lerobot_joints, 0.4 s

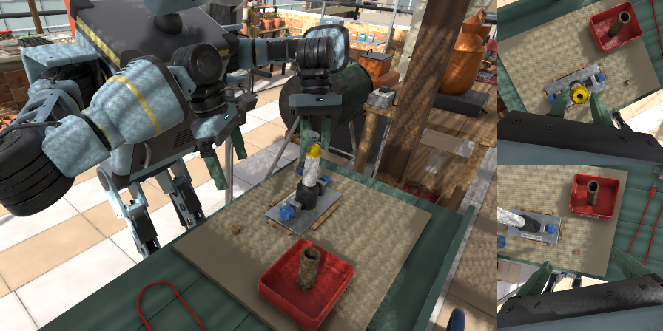R joints 113 39 -68 126 -96 99 61, 433 -122 212, 30 13 -94, 39 -92 0, 110. L joints 125 38 -86 112 -91 80 39, 496 101 200, 28 -21 -94, -60 -80 0, 38. Torso joints 430. Base. Camera 806 -527 566, -53 65 -53, 76 65 4
{"right_j1.pos": 112.6, "right_j2.pos": 38.7, "right_j3.pos": -67.8, "right_j4.pos": 125.9, "right_j5.pos": -95.8, "right_j6.pos": 99.3, "right_j7.pos": 61.4, "right_grip.pos": 100, "left_j1.pos": 124.6, "left_j2.pos": 37.6, "left_j3.pos": -86.4, "left_j4.pos": 112.3, "left_j5.pos": -91.1, "left_j6.pos": 80.3, "left_j7.pos": 38.8, "left_grip.pos": 34, "t1.pos": 430.1, "forward.pos": 0.0, "left.pos": 0.0, "turn_left.pos": 0.0}

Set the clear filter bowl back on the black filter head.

{"right_j1.pos": 112.6, "right_j2.pos": 38.7, "right_j3.pos": -67.8, "right_j4.pos": 125.9, "right_j5.pos": -95.8, "right_j6.pos": 99.3, "right_j7.pos": 61.4, "right_grip.pos": 100, "left_j1.pos": 125.0, "left_j2.pos": 37.4, "left_j3.pos": -86.3, "left_j4.pos": 111.9, "left_j5.pos": -90.4, "left_j6.pos": 81.1, "left_j7.pos": 39.1, "left_grip.pos": 44, "t1.pos": 430.0, "forward.pos": 0.0, "left.pos": 0.0, "turn_left.pos": 0.0}
